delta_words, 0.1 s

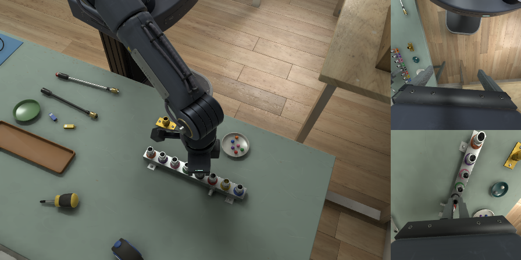R 20 743 346, 1 100 0, 0 0 100, 12. L 96 474 770, 0 100 0, 56 0 83, 110. Camera 808, 1 85 52, 100 -2 0

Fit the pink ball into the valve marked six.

R right 18 up 12 away 15 tipnear 2 cw 4 tipright 6 L right 0 tipaway 0
